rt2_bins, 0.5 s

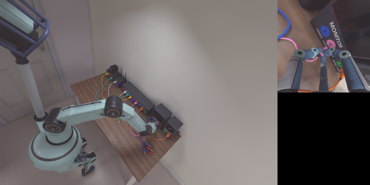R 602 -358 858, 75 8 -66, 41 -84 37, 8, tips 0 -15 145, 6 3 142, -13 7 145. Base. Camera -31 -554 1889, 56 41 -72, 72 -67 18

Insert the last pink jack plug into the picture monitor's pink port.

0 138 128 128 128 128 128 255 128 128 128 128 128 128 128 128 128 128 128 128
